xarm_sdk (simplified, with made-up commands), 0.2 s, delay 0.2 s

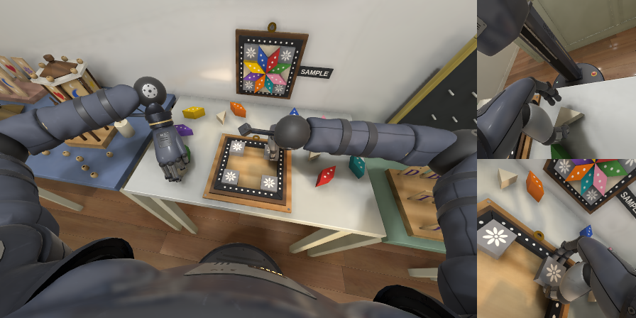R 483 -53 37, 0 -1 -100, 100 -2 0, 44, tips 15 15 124, 24 74 125, 6 74 125, -11 42 56, -22 42 51. L 357 244 46, 0 0 -100, 89 46 0, 45, tips 15 -17 124, 24 -77 125, 6 -77 125, -10 -40 66, -22 -39 60. Base. Camera 121 10 492, 56 8 -83, 14 -99 0
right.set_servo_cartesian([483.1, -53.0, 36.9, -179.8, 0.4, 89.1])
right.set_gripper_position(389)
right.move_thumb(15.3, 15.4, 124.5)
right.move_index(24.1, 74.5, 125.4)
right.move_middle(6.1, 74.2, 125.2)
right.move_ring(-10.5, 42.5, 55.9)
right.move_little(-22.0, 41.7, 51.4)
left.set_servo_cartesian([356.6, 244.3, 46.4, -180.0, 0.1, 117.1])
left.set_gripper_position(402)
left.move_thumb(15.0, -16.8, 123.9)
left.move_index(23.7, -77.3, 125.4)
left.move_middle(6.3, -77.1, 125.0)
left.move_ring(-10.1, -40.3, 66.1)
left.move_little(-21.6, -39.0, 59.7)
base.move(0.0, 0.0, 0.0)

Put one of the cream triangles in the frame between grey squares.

right.set_servo_cartesian([483.0, -53.0, 37.0, -179.8, 0.3, 89.1])
right.set_gripper_position(261)
right.move_thumb(16.2, 29.1, 122.5)
right.move_index(23.5, 67.8, 124.4)
right.move_middle(6.4, 67.1, 123.4)
right.move_ring(-10.7, 42.8, 55.5)
right.move_little(-21.2, 40.8, 52.1)
left.set_servo_cartesian([356.2, 244.2, 31.4, -180.0, 0.2, 117.1])
left.set_gripper_position(322)
left.move_thumb(14.9, -20.8, 123.9)
left.move_index(23.7, -72.3, 125.4)
left.move_middle(6.3, -72.1, 125.0)
left.move_ring(-10.5, -40.4, 65.7)
left.move_little(-20.9, -39.1, 59.7)
